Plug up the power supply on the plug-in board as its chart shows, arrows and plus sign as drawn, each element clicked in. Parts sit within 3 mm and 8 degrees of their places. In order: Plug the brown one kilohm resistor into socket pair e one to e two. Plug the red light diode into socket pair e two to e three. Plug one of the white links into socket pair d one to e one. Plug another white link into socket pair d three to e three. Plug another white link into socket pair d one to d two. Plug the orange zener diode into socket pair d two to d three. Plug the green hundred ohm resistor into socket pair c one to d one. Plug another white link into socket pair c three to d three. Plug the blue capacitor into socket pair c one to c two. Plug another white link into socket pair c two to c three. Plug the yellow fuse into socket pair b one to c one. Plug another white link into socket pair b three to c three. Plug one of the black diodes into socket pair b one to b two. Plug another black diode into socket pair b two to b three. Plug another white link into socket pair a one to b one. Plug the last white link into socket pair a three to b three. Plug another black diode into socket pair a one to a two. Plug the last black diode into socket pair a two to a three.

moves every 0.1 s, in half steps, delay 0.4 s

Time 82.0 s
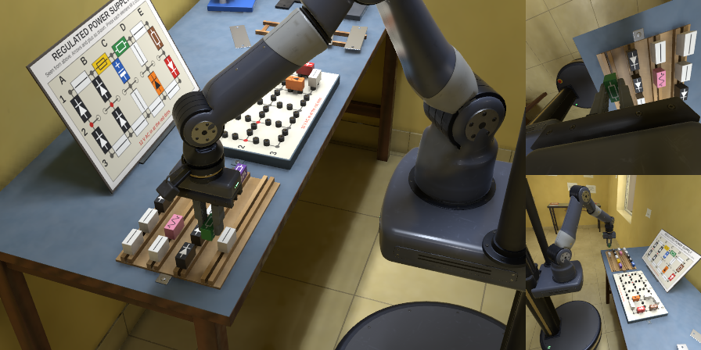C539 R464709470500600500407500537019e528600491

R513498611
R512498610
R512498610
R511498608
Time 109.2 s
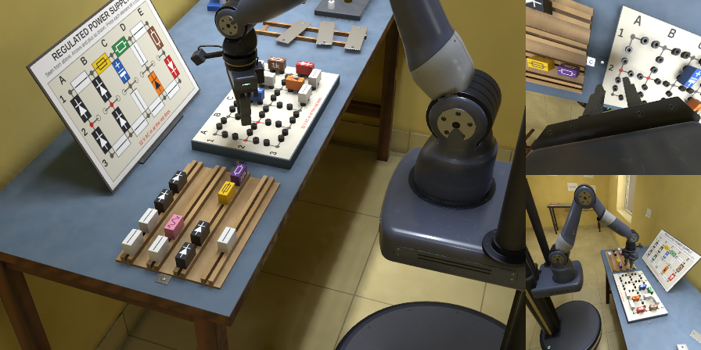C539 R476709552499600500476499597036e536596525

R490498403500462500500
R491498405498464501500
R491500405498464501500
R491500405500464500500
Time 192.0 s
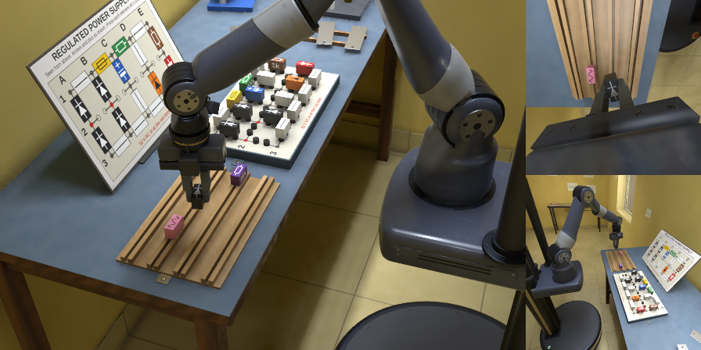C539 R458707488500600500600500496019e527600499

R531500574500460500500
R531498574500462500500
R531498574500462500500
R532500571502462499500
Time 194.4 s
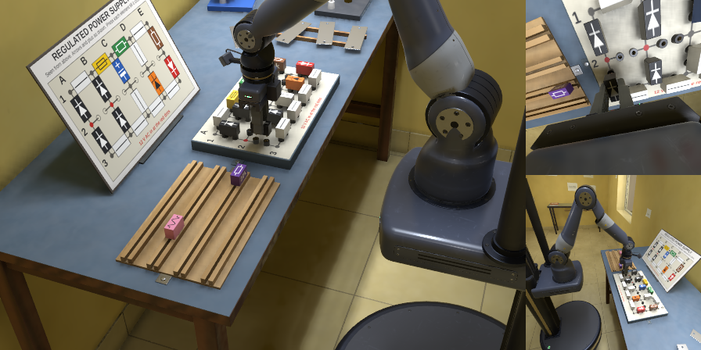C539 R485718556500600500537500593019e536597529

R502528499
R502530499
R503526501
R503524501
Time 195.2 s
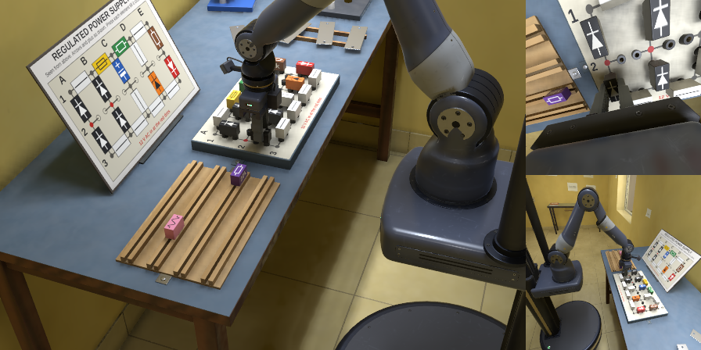C539 R484723556499600500537500593019e533599531

hold
R503492501499500498510
hold
hold
R502498499
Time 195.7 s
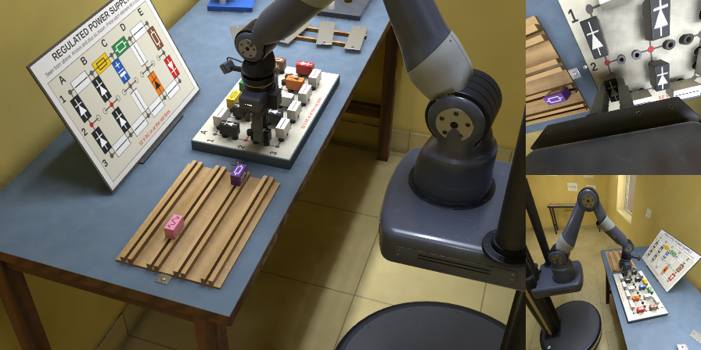C539 R484723556499600500537500593019e533599531

R500494500499500498521
R500486500
R502470499
R504450498
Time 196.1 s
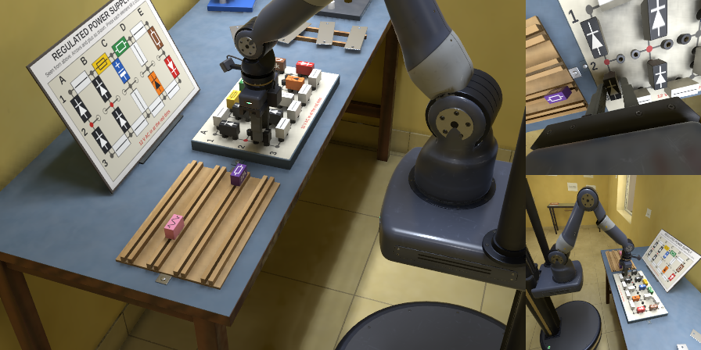C539 R484722556499600500537500593029e534599530

R506430499
R511412496
R525408491
R540412485
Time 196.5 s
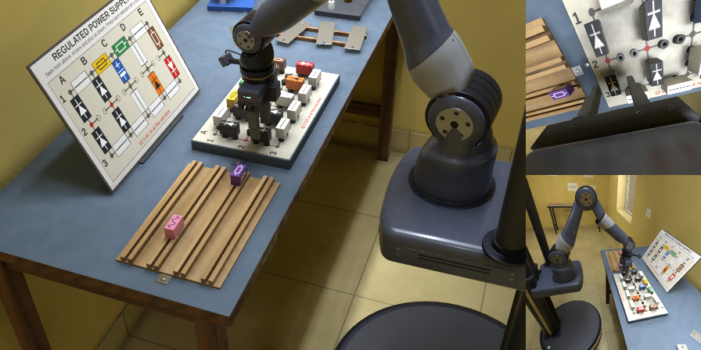C539 R484717556500600500537500593050e535598530

R556424478
R570436473
R570448473
R562458475
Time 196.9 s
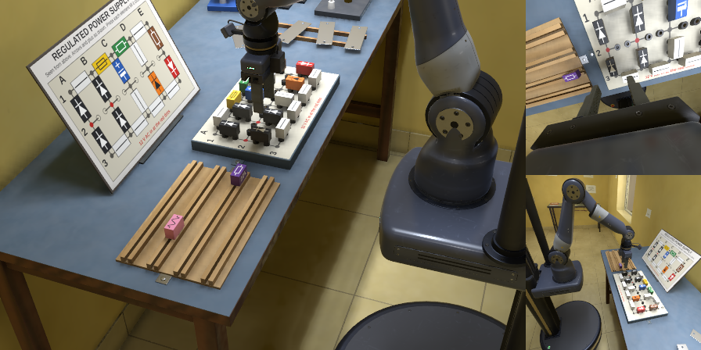C539 R488699555500600500537500593050e547591524

R547470481
R532480487502500499500
R517490493
R506496499
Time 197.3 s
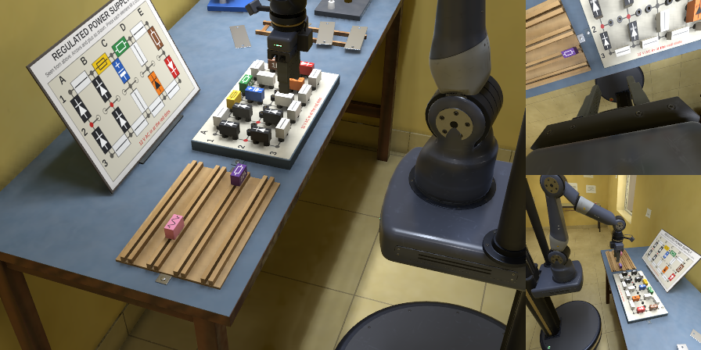C539 R500687550499600500537500593050e564585514

hold
hold
hold
hold
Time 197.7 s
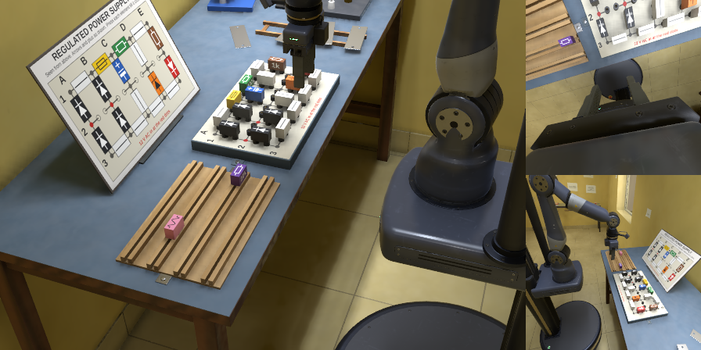C539 R508682547500600501537500593050e573584509

hold
R500502500
hold
R500500500
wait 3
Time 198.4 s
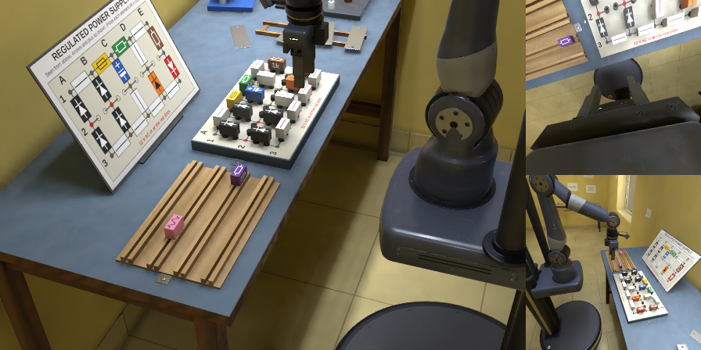C539 R508682547500600500537500593050e573584509

hold
hold
hold
hold
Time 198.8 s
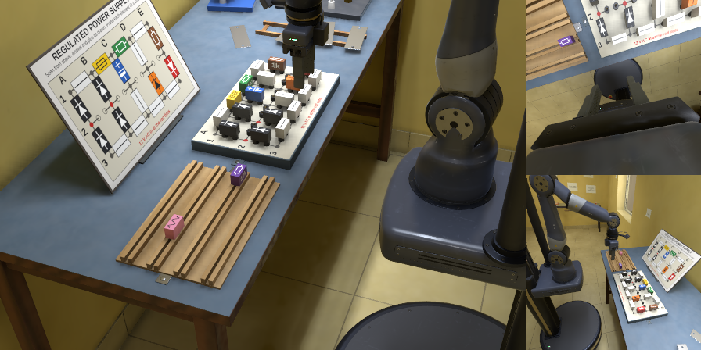C539 R508682547500600500537500593050e573584510

hold
hold
hold
hold
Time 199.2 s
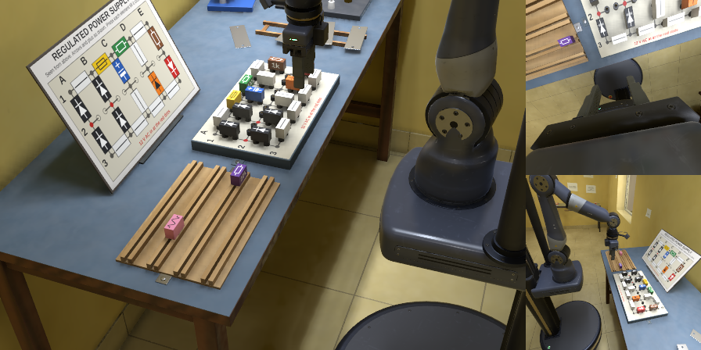C539 R508682547500600500537500593050e573584509

done
